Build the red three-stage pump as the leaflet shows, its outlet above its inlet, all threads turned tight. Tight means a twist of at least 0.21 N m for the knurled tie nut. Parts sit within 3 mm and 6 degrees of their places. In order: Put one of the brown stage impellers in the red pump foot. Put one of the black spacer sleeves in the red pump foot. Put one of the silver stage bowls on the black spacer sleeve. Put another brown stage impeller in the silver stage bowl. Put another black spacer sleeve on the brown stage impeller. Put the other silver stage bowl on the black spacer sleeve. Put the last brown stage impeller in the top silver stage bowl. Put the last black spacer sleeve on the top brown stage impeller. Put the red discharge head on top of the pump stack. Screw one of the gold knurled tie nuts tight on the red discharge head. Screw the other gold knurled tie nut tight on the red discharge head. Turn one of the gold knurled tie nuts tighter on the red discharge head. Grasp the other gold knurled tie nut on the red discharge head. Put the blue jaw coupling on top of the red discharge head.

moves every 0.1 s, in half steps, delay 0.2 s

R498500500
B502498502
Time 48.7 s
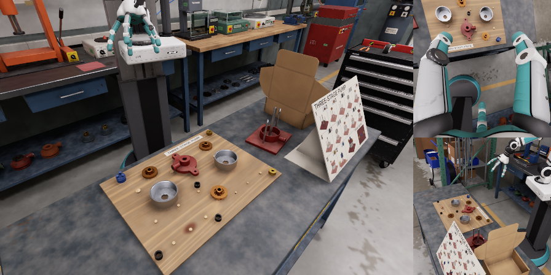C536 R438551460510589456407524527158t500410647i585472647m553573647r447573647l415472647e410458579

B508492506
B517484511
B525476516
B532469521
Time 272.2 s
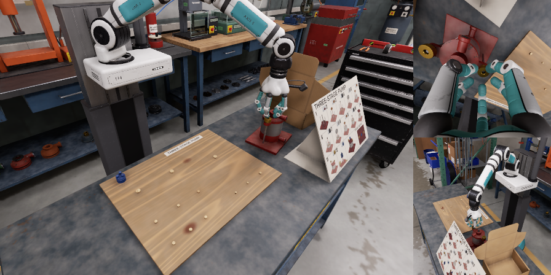C536 R566606448499600500408499462036t500474646i524492646m516521646r485522647l475492646e477499471

R552502576491436478500
R550514573491438478500
R540524559493448489500
R531532544496462501500
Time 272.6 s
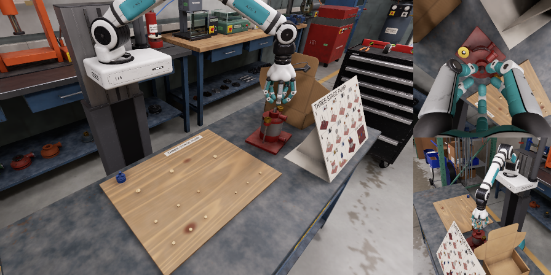C536 R577600461511599498430506429036t500474646i524492646m516521646r485522647l475492646e477497478

R518540523501480514500
R506542507503494522500
R498538498503500520500
R496530499501500514500
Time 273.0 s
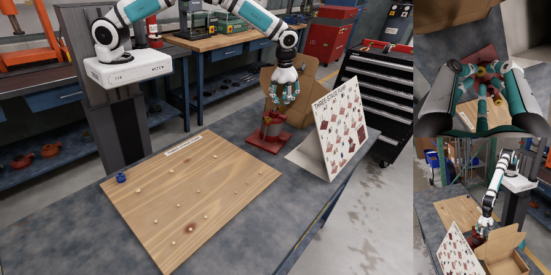C536 R584608471511599498454504411036t500474646i524492646m516521646r485522647l475492646e483506482

R496516501
R496504501500500502500
hold
hold
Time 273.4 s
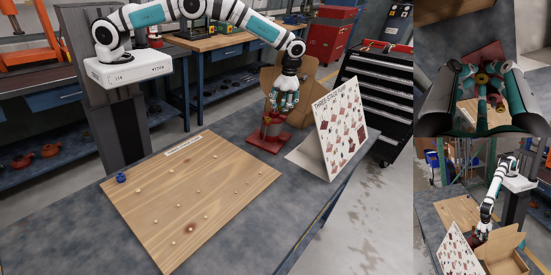C536 R584615471500600500454500411036t500474646i524492646m516521646r485522647l475492646e488518481

hold
R496498499500502500500t500503500i497501500m498498500r502497500l502500500
R494500501500504498500t500504500i496502500m497496500r503496500l504501500
Rt500504500i496502500r503496500
R496496501500502500500t500504500i496502500m497496500r503495500l504501500
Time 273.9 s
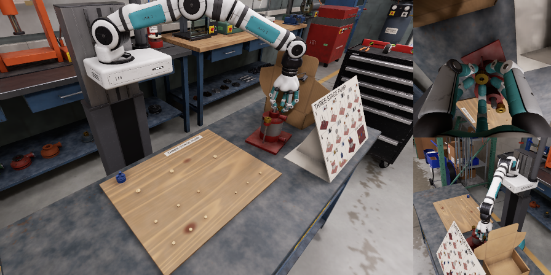C536 R584615471499600500454500411035t500475646i524492646m515521647r485521647l476492646e488518481

R496496499500502500500t500504500i496502500m497496500r503495500l504501500
R496498499500504500500t500504500i495502500m497496500r500499499l504501500
Rt500499500i500500499m500500499r500500499l502501500
R496498501500506500500t500507496i490503494m494492494r507490494l508503495
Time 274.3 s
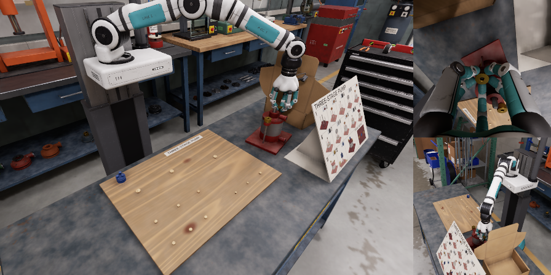C536 R584615471500600500452500412025t500479647i520494647m512516647r488517647l480493646e488518481

R496498501500520500500t500514493i482506489m488484489r513482489l517506490
R496498501500534500500t500516492i479507487m486482487r514481487l520506488
R498496500500540498500t500515492i479508487m485483487r513481487l520505488
R498496498500542498500t500516491i478510486m483483486r513480486l521504487
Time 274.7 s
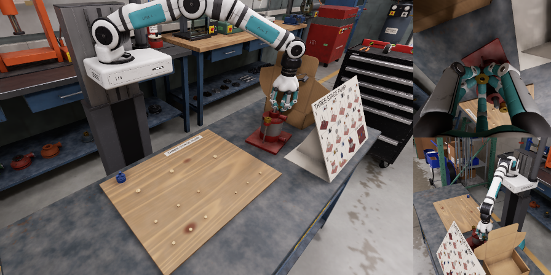C536 R584615471500600500445500416022t500480646i518493646m512515646r489516646l482495646e488518481

R496496499500544500500t500517490i478512485m481483485r512477485l524502486
R496496501500540500500i479514485m480485485l524499486
R496496501500524500500i480516485m478486485r509476485l525497486
Ri481518485m477486485r507475485l525494486
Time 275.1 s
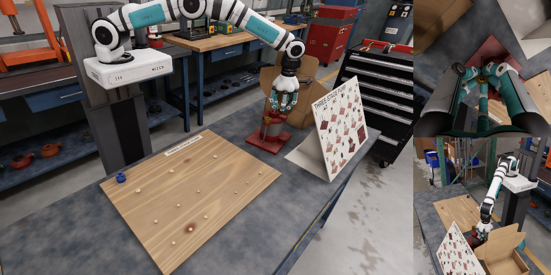C536 R584615471500600500422500438021t500481646i516490646m515512646r493517646l481499645e488518481

Ri481519485r505475485l525493486
Ri481520485m476487485r505474486l525492486
Rt500513493i483513489m486486489r507482489l520498489
R498496498500504498500t500504498i495505497m495495497r501493497l507499497
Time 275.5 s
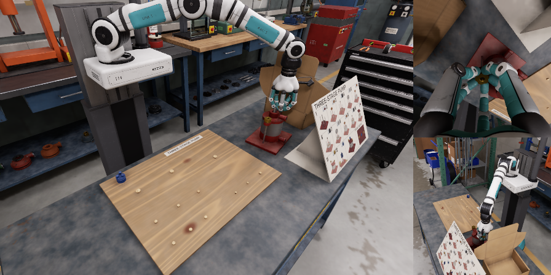C536 R584615471500600500416500446021t500481646i516489645m514512646r494517646l482499645e488518481

R498494498500506498500t500499500i500500499m501499500r499500500l500501500
Ri501500500m501500500r499500500l500499500
Rr499500500l500499500
Rt500500499i501501500m500500499r499500499l500499499
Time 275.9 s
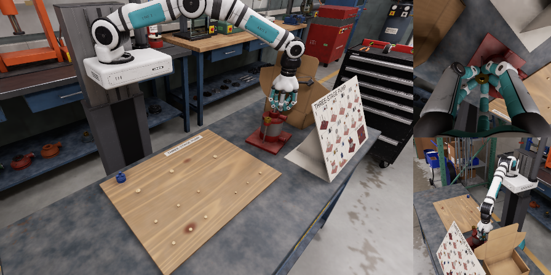C536 R584615471500600500415500447024t500479647i517488646m515513647r494519646l480500646e488517481

Rt500498499i503500500m502502499r498502499l498498499
R496498501t500495500i506501500m503506500r494504500l496495500
Ri506502500m501506500r493503500l496494500
Ri505503501r494501501l498495501
Rm499503501
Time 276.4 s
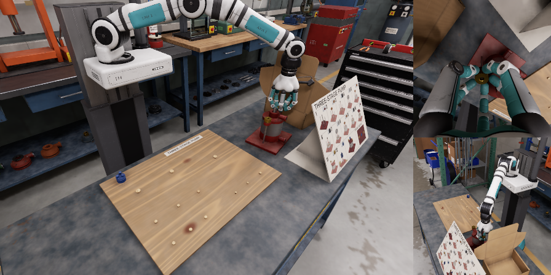C536 R584615471500600500415500448030t500477646i519488646m516516646r491521646l477497645e488517481

R496494501t500498500i504501501m500504501r497501501l498498501
R496474499t500495500i506499500m502507500r496504500l495498500
R493452497t500491500i509498500m505509500r495506500l492497500
R482432492500496492500t500491500i509497500m506508500r494507500l491497500
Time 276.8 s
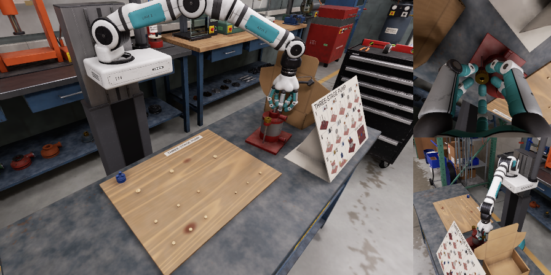C536 R584615471500600499415500448037t500473646i525491647m516521647r485522647l475492646e488517481

R466426485498490484500m504505500
R450438477495484479500
R438464471495480477500
R431480469493480479500i501500500
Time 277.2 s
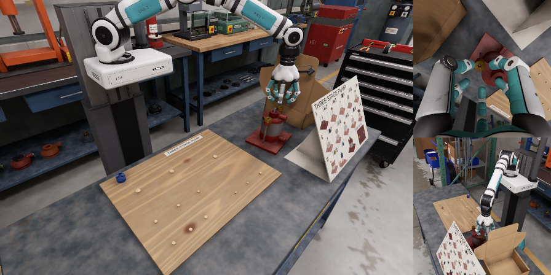C536 R581602469507600499417505445056t500464647i534489647m522530646r479529647l466489646e481502481

R424492464489478478500
R415502460486474475500
R408510456482472477500
R406518456481474480500
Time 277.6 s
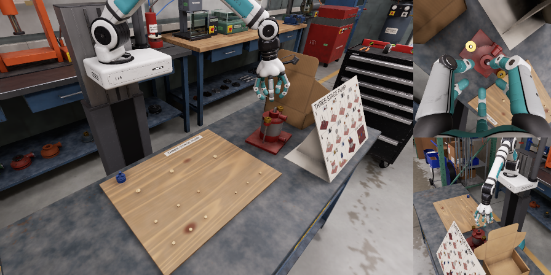C536 R567597462525597495429515431059t500463646i536488647m522530646r478530647l464489646e465482480

R406522456481474490500
R407520454482474502500
R409520453484474510500
R409520453487472513500
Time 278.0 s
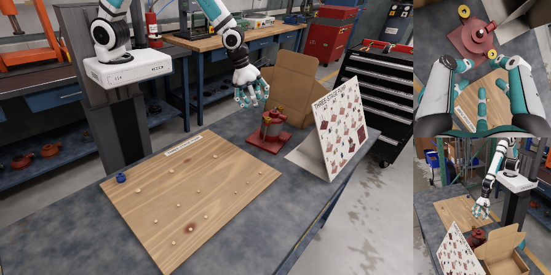C536 R547600452540591489447513416059t500463646i536488647m522530646r478530647l464489646e452472478

R409520453488472517500
R407520454488474517500
R409518453488474517500
R409518453489472517500
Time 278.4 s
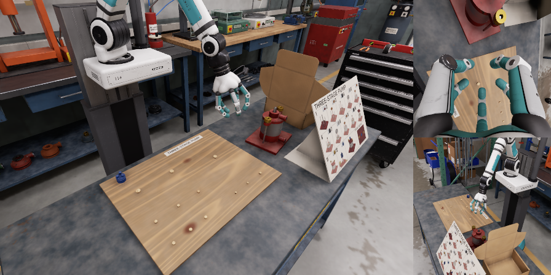C536 R527605442534593487465500406059t500463646i536488647m522530646r478530647l464489646e445469474

R409520453491472516500
R409520453491472516500
R409520453494472518500
R409520453496472517500
